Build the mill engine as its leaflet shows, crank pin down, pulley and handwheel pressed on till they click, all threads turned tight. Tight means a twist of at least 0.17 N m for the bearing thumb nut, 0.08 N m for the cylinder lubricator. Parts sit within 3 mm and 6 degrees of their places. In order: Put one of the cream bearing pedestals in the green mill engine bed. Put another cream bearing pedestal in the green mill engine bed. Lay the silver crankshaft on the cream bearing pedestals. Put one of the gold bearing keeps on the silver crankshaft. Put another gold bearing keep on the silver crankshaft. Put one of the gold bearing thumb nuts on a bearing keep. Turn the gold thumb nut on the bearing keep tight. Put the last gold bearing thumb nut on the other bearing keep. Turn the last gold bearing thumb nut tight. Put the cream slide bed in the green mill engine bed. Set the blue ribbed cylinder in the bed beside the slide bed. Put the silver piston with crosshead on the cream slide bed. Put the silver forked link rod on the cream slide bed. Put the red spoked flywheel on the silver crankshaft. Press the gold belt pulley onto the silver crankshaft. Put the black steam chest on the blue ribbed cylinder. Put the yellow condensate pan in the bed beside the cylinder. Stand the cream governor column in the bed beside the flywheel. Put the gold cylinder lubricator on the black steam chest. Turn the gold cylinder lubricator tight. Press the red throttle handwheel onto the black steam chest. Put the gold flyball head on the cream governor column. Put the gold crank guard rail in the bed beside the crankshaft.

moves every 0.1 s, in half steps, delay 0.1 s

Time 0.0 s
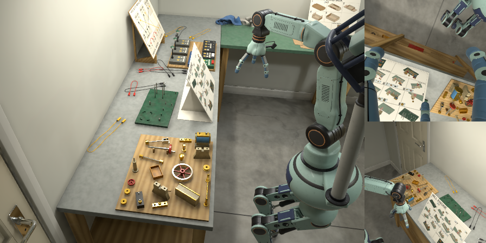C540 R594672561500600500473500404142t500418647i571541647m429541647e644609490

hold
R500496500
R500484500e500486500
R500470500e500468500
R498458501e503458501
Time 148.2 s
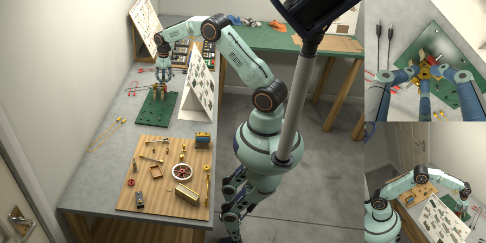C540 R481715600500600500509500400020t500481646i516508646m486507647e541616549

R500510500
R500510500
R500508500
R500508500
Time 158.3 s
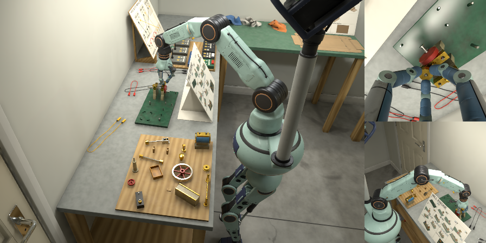C540 R482718600500600500400500494018t500485646i516507646m485510646e541617550

R499502504500604500500
R499502504501606502500m510492494
R500502506501606502500
R500500506500606500500
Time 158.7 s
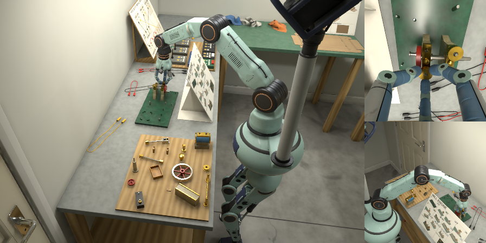C540 R481718600500600500427500568018t500484646i516507646m485509646e541617550

R502502506500606500500
R502502506500606500500
R501502504500604500500t500506497i492501497m505496498
R503504503500604500500i495502499m503497499
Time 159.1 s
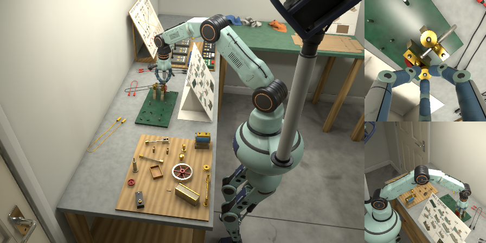C540 R481718600500600500498500600016t500484646i514506645m485507645e541617550

R503506503500606500500t500503499i497499499m504499499
R502506501500606500500i496498498m505499498
R501506502500604500500t500503499i495497498m506498497
R501506502500606500500t500504499i494497497m507497497
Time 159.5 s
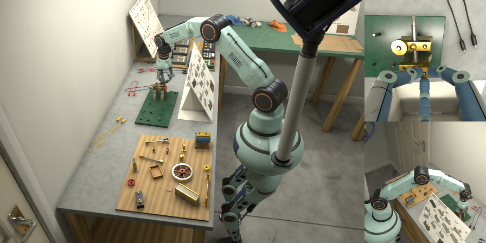C540 R481717601500600500570500571011t500487644i512506644m487506645e541617550

R501506502500606500500t500505498i493496496m508496496
R499506502500606500500t500506497i492496495m509496495
R499506502500596500500t500506497i491495495m510495495
R499506502500574500500
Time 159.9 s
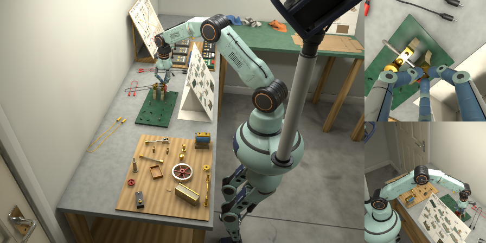C540 R482717600500600500600500499011t500488644i512507644m487507645e541617550

R499506502500548500500
R499506504500522500500
hold
hold
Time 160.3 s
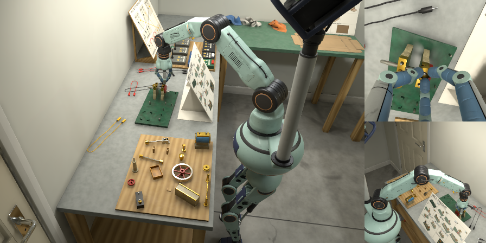C540 R482717600500600500592500461011t500488644i512507644m487507645e541617550

R499502502500500500500
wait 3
R500500500500500500500
hold
hold
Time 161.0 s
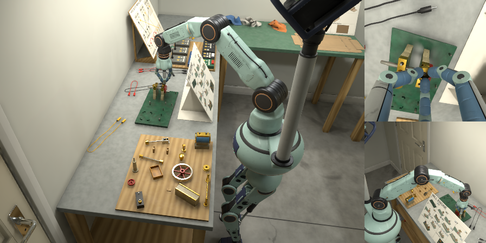C540 R482717600500600500592500460011t500488644i512507644m487507645e541617550

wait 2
R499502502t500504498i493496496m508496495
R499506502500498500500t500497500i500500499m501500498
Rt500490502i507504502m494504501
R499506502500498500500t500488503i510505503m492505502
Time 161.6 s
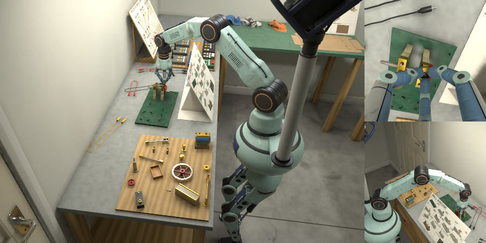C540 R482718600500600500592500461012t500487644i512507644m487507644e541617550

Rt500487503i511506503m491506503
Rt500495501i506503501m493504502
Ri502501500m498501500
Rt500501500
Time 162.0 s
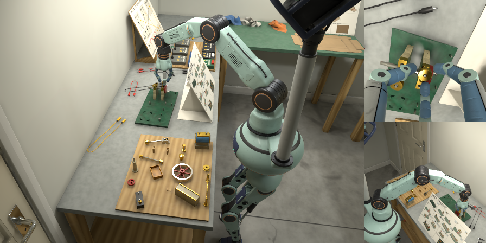C540 R481718601500600500592500461035t500475647i522513647m478513647e541617550

R500500500500484500500i499499500m501499500
R500502500502460499500
R500502500502434499500m501500500
R500500500500412500500
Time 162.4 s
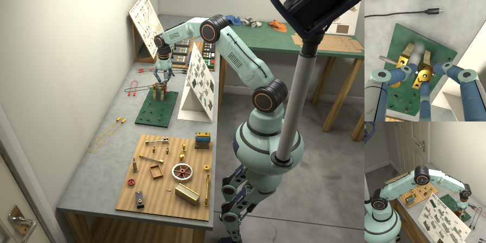C540 R481718601500600500598500481034t500475647i521512647m478512647e541617550

R500500500500400500500
R500500500500396500500
R500500500500394500500
R500500500500396500500
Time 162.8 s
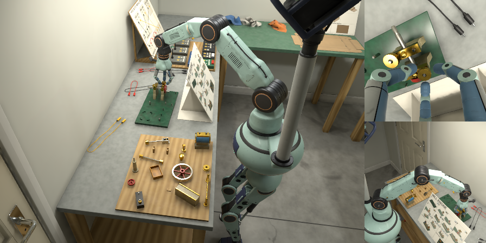C540 R481718601500600500584500554033t500475647i521512647m479513647e541617550

R500500500500394500500
R500500500500394500500
R500500500500394500500
R500500500502396499500
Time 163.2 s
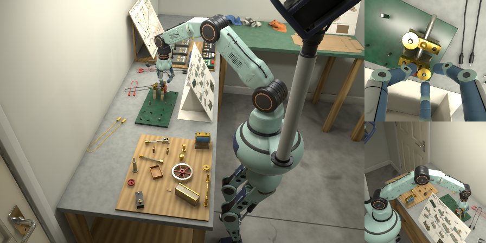C540 R481718601500600500520500598033t500475647i521512647m479513647e541617550

R500500500502394499500
R500500500500394500500
R500500500499394498500
R500500500499394498500
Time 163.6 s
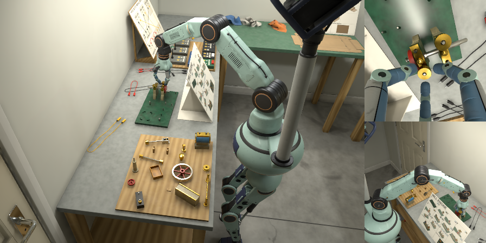C540 R481718601500600500444500583033t500475647i521512647m479513647e541617550

R500500500500394500500
R500500500500394500500
R500500500502394499500
R500502500502396499500
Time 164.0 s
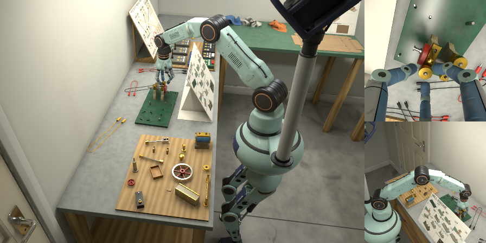C540 R481718601500600500401500517033t500475647i521512647m479513647e541617550

R500500500500396500500
R502500499500394500500
R502500499500396500500
R500500500502394499500
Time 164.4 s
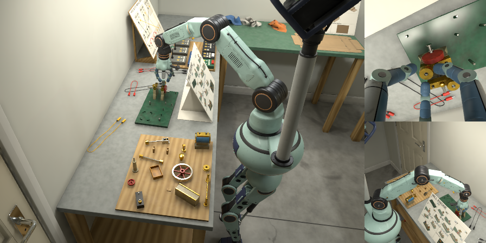C540 R481718601500600500419499441033t500475647i521512647m479513647e541617550

R498502501502394499500
R500500500502394499500
R500500500500394500500
R500500500499396498500
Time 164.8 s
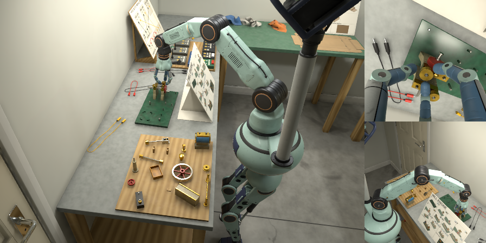C540 R481718601500600500486500401033t500475647i521512647m479513647e541617550

R500500500502408499500
R500500500502428499500
R500500500500454500500
R500500500500480500500
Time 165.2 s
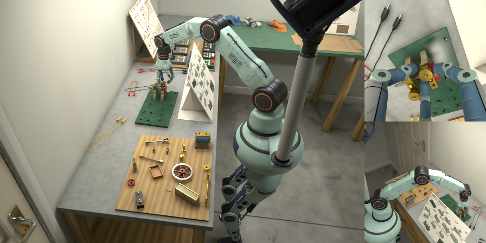C540 R481718601500600500547500411033t500475647i521512647m479513647e541617550

R500500500500496500500
hold
Rt500502500i499500500m501499500
Rt500506500i495498500m504497500
Rm504497500
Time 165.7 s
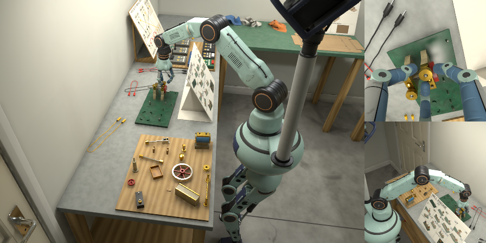C540 R481718601500600500551500414032t500477647i521512647m479512647e541617550

Rt500506500i495497500m505497500
Rt500506500i495497500m505498500
Rt500506500i495497500m501500500
Rt500503498i496498498m504498498
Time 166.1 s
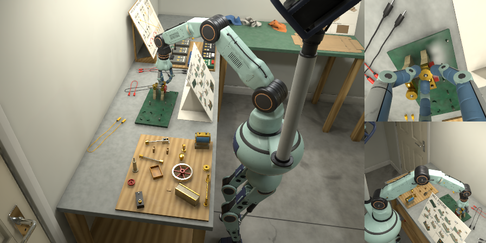C540 R481718601500600500551500414021t500483648i516509648m483510648e541617550

Rt500506496i491495495m510494495
Rt500509494i488493492m514492492
Rt500508496i490494494m511494494
Rt500507497i491495495m511494495
R500500500500514500500
R500500500500538500500
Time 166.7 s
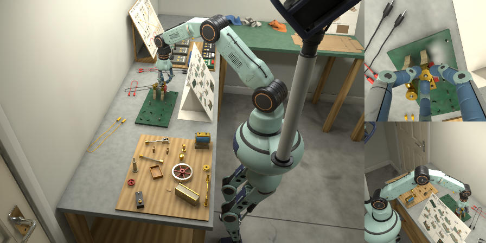C540 R481719601500600500549500413019t500484646i515508646m484509646e541617550

R500500500500566500500
R500500500500590500500
R500498500500602500500t500508497i488496495m510493495
R500498500498604501500t500509496i487496494m511492494
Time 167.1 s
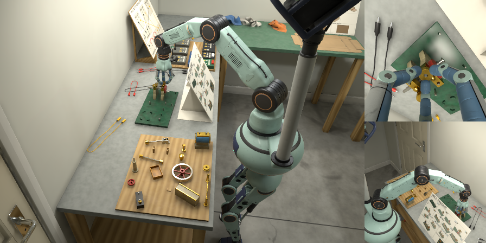C540 R481719601500600500496500400019t500484646i516508646m484510646e541617550

R500500500498606501500t500510495i485495493m513491493
R498500501500608500500m513490492
R498500501500606500500i484494492
R498500501501604502500m513490493
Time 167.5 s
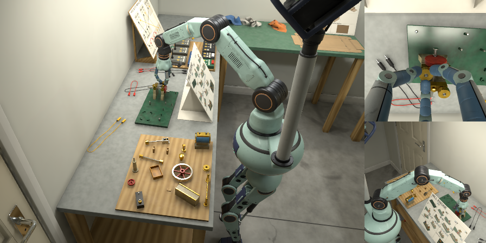C540 R482719600500600500432500426018t500485646i516508646m485510646e541617550

R499500502501604502500i484495492
R499498502500604500500
R497498503500606500500
R497500505500606500500
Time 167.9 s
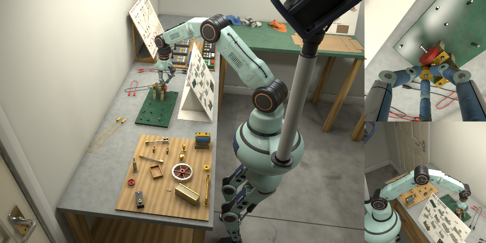C540 R482718600500600500400500497018t500484646i516508646m485509646e541617550

R499500504501606502500
R499500504501606502500
R499500504498604501500
R499500504498604501500
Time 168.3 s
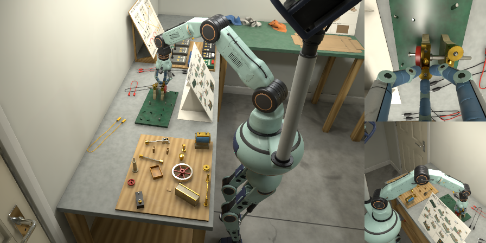C540 R481719600500600500436500576018t500483646i515508646m485508646e541617550

R501500504501604502500
R501498504502606501500i485497493m512492493
R501500504500606500500
R501500504500606500500
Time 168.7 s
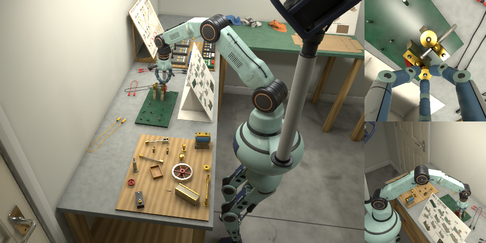C540 R481718600500600500509500600018t500483646i515508646m484508646e541617550

R501500504500606500500
R503500503500604500500
R503500503500604500500
R502500501500606500500t500512495i488496495m514493493
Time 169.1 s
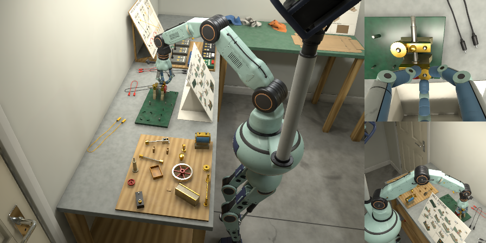C540 R481718600500600500571500570018t500483646i513508645m483507646e541617550

R502500501500608500500
R502502501498606501500t500507497i496500499m509496496
R500506500498592501500t500501499i498498498m505499498
R500506500500574500500t500502499i496497498m507498497
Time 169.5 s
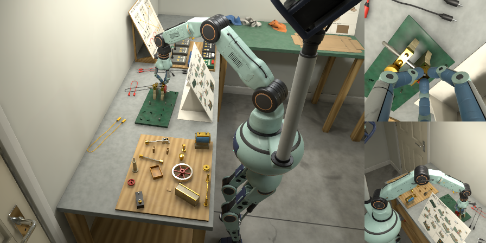C540 R481718601500600500600500498011t500488645i511507645m486506645e541617550

R500506500500546500500t500503499i495496497
R500506500500518500500i493496496m508496496
Rt500505498i492495496m509496496
Ri491495495m510495495
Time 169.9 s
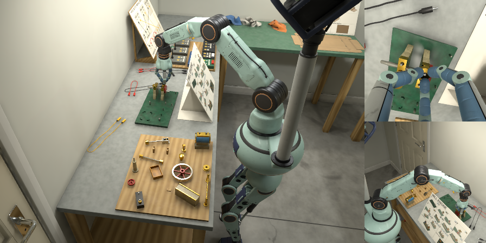C540 R481718600500600500592500461011t500488645i512507645m487507645e541617550

R500500500500500500500t500506497i490494495m511494494
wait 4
Rt500505497i492495495m510495495
Rt500499499i498499498m504499498
Rt500491502i506504501m496504501
Rt500488502i510506502m492506501
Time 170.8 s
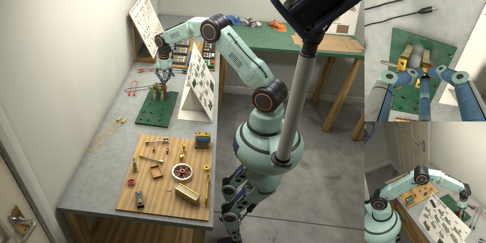C540 R482718600500600500592500461012t500487644i512507645m487506645e541616550

Rt500488502m491506502
Rt500494501m495503501
Rt500499500
hold
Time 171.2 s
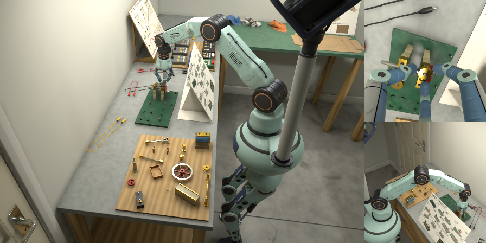C540 R481718600500600500592500461033t500475647i521512647m479512646e541616550

R500502500500490500500
R498506501500468500500
R499506502499442498500
R500504500499418498500
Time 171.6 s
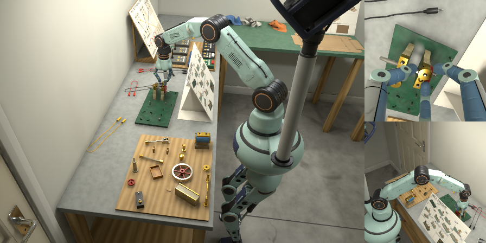C540 R481718601500600500597500477033t500476646i521512647m479512646e541617550

R500502500500404500500
R500500500502400501500
R500500500502400499500
R502500499500400500500
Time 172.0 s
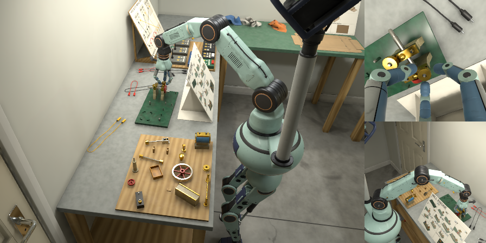C540 R481719601500600501584500555033t500476646i521512647m479512646e541617550

R500500500500398500500
R500500500500398500500
R500500500500400500500
R500500500500400500500
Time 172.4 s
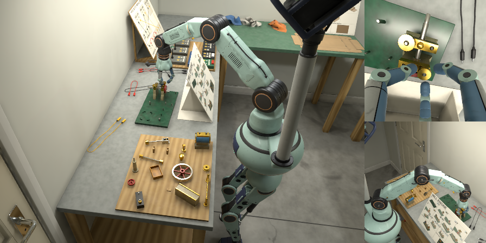C540 R481719601500600500531500595033t500476646i521512647m479512646e541617550

R500500500502400499500
R500500500502400499500
R500500500499400498500
R500500500499400498500
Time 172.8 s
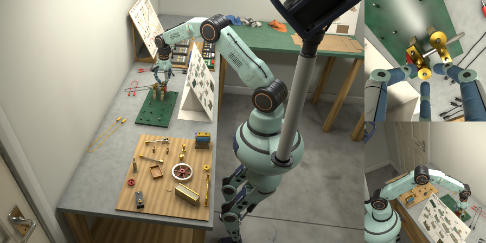C540 R481719601500600500457500590033t500476646i521512647m479512646e541617550

R500500500500400500500
R500500500500400500500
R500500500502398499500
R500500500502398499500
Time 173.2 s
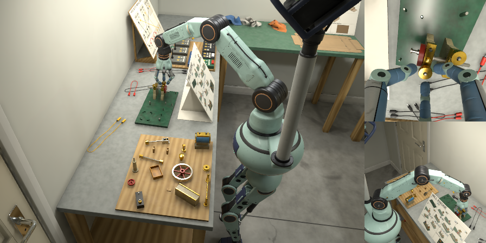C540 R481719601500600500407500536033t500476646i521512647m479512646e541617550

R500500500500400500500
R500500500500400500500
R500500500499400498500
R502502499501398498500i500497500
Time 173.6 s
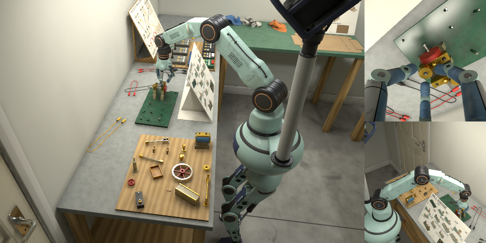C540 R481718601500600500408499461034t500476646i521514647m479512646e541617550

R500502500502406499500
R500500500500426500500
R500500500500452500500
R501500502500478500500
